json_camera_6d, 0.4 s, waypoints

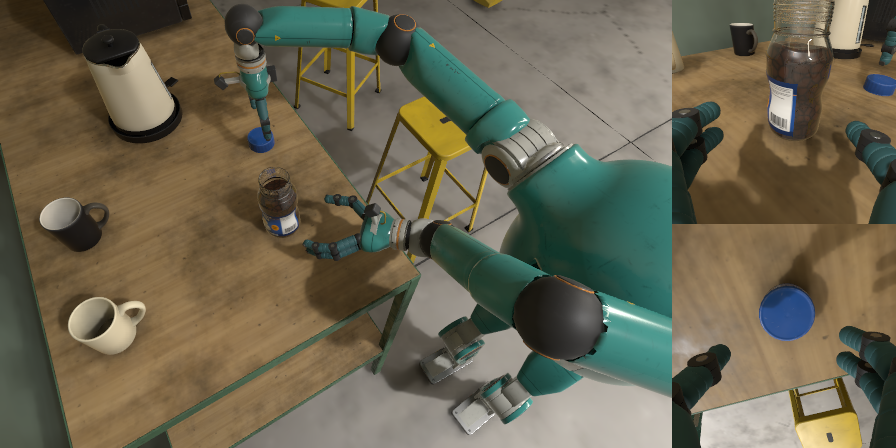R -172 -250 980, 0 52 86, -28 -82 50, 89, tips 0 -54 146, 12 53 147, -12 52 147. L -28 -2 841, -93 -14 33, 30 -80 52, 103, tips 0 61 145, 12 -59 147, -12 -59 147. Camera 792, 1 -52 -85
{"right": {"position": [-0.172, -0.250, 0.980], "rotation": [-0.961, 0.236, -0.147, -0.278, -0.823, 0.496], "gripper": 0.089, "thumb": [0.000, -0.054, 0.146], "index": [0.012, 0.053, 0.147], "middle": [-0.012, 0.052, 0.147]}, "left": {"position": [-0.028, -0.002, 0.841], "rotation": [-0.194, -0.583, -0.789, 0.303, -0.801, 0.517], "gripper": 0.103, "thumb": [0.000, 0.061, 0.145], "index": [0.012, -0.059, 0.147], "middle": [-0.012, -0.059, 0.147]}}

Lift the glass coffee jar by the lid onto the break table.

{"right": {"position": [-0.174, -0.252, 0.986], "rotation": [-0.960, 0.235, -0.150, -0.279, -0.824, 0.493], "gripper": 0.090, "thumb": [0.000, -0.054, 0.146], "index": [0.012, 0.053, 0.147], "middle": [-0.012, 0.053, 0.147]}, "left": {"position": [-0.036, -0.005, 0.848], "rotation": [-0.190, -0.582, -0.791, 0.299, -0.801, 0.518], "gripper": 0.104, "thumb": [0.000, 0.061, 0.146], "index": [0.012, -0.060, 0.147], "middle": [-0.012, -0.060, 0.147]}}
